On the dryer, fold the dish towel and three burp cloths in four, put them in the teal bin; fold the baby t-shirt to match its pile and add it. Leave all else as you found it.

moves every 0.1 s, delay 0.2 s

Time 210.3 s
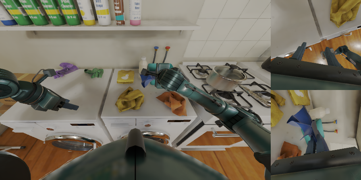C544 R526575355501548588501412547004e591579285 L422586311522591536586499449059e363560237 E500545

B501495500
B501497500
hold
hold
hold
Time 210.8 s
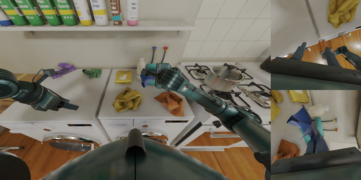C544 R526575355501547588501412547004e591579285 L422586311522591536586499449059e364560237 E500545

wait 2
R504500503
R507500507
R510500510
R512499512
R514499514
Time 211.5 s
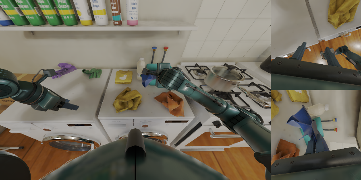C544 R528575357501547588501412547004e592578285 L422586311522591536586499449059e364560237 E500545

R515499515
R517499516
R517499517
R519499519501500500500
R520499520
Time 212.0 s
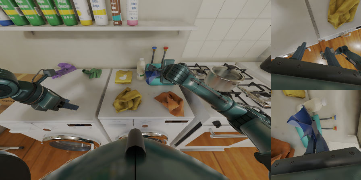C544 R535575364501548588501412548004e597576283 L422586311522591536586499449059e364560237 E500545

R521499521
R521499522
R518500524
R514501527
R509501530
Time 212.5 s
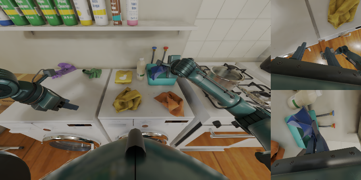C544 R546574375501547588501412547004e601573282 L422586311522591536586499449059e364560237 E500545

R505502532499500500500
R502503533
R502503533499500500500
R503503533
R503503532499500500500
